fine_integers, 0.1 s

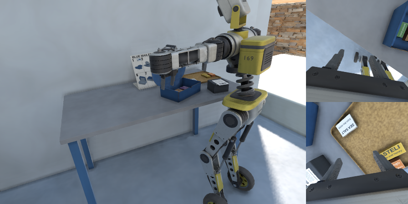R 466 -355 101, -6 20 -98, 66 -73 -19, 87. L 303 277 183, 17 0 -99, 0 -100 0, 70. Base. Camera -431 1036 575, 69 -59 -42, -68 -73 -8
46570,-35518,10107,-27399,-10378,-290,8675,30269,27678,18332,31294,76,2710,7013,0,0,0

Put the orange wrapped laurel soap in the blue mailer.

46947,-41556,9724,-27112,-13207,130,8675,30269,27678,18329,31298,75,2708,7013,0,-2,3
